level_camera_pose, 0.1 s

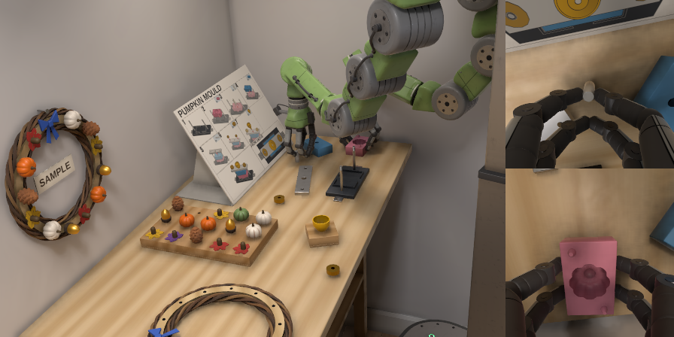R 259 795 1730, 0 100 0, -86 0 51, 51, tips 18 -34 146, 18 33 146, -18 33 146, -18 -33 146. L 75 780 1671, 0 100 0, 62 0 78, 9, tips 18 11 146, 18 -14 146, -18 -5 146, -18 6 146. Base. Camera 818, -4 44 90, 100 9 0
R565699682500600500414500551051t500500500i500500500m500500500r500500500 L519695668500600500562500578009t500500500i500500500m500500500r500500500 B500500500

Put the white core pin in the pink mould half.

R565698682500600500414500550036t500513497i500481495m500481495r500520495 L519694668500600500562500578000t500490495i500516493m500517492r500483492
